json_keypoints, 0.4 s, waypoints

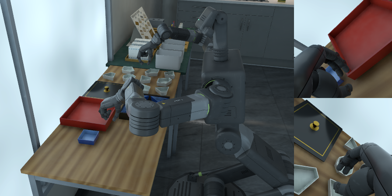R 466 -368 165, 0 1 -100, 100 0 0, 22, tips 15 29 125, 24 65 125, 6 65 125, -10 41 66, -21 39 60. L 519 143 84, 8 -1 -100, -99 12 -8, 22, tips 15 -28 124, 24 -65 125, 6 -65 125, -10 -40 66, -21 -40 59. Base. Camera 146 1173 797, 17 -86 -49, -98 -21 2
{"right": {"points": [466.7, -368.6, 284.9, 445.6, -368.0, 164.9, 487.3, -367.9, 164.8], "thumb": [14.8, 28.5, 124.7], "index": [24.0, 65.0, 124.9], "middle": [6.4, 65.4, 125.3], "ring": [-9.8, 40.7, 66.4], "little": [-21.5, 38.9, 59.9]}, "left": {"points": [510.5, 144.1, 203.8, 498.8, 146.0, 82.6, 540.2, 140.9, 85.7], "thumb": [14.8, -28.4, 124.1], "index": [24.0, -65.4, 125.1], "middle": [6.0, -65.1, 125.0], "ring": [-9.6, -40.5, 65.7], "little": [-21.1, -39.6, 59.1]}, "base": [0.0, 0.0, 0.000]}

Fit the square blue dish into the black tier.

{"right": {"points": [466.6, -368.2, 285.0, 445.5, -367.6, 165.0, 487.3, -367.6, 165.0], "middle": [6.4, 65.5, 125.3], "ring": [-9.9, 40.8, 66.4], "little": [-21.7, 38.9, 59.5]}, "left": {"points": [544.7, 220.1, 175.2, 542.5, 220.1, 53.4, 583.8, 221.5, 59.8], "thumb": [15.0, -28.0, 124.0], "index": [24.0, -66.0, 124.9], "middle": [6.0, -65.1, 125.8], "ring": [-9.7, -40.5, 65.4], "little": [-21.7, -39.6, 58.4]}}
